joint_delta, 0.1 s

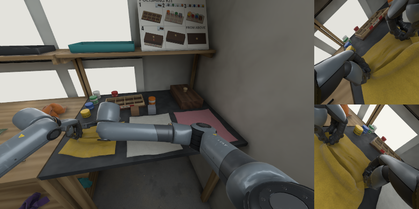R joints 59 34 -57 101 33 -89 74, 625 -19 15, 0 1 -100, 100 -9 0, 0, tips 18 46 120, 24 56 123, 6 64 123, -14 59 121. L joints 53 54 -48 99 58 -63 27, 671 146 16, 1 -1 -100, -91 42 -1, 0, tips 17 -43 120, 24 -57 124, 6 -62 124, -13 -57 121. Torso joints 465. Base. Head -25 32. Camera 130 -38 462, 77 -36 -53, -42 -91 0

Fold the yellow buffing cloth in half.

R498499499498502500500506t499493504i500500502m500502501r500495500 L498499498495501499499499t502490496i499509497m500506499r500502500 B500500500
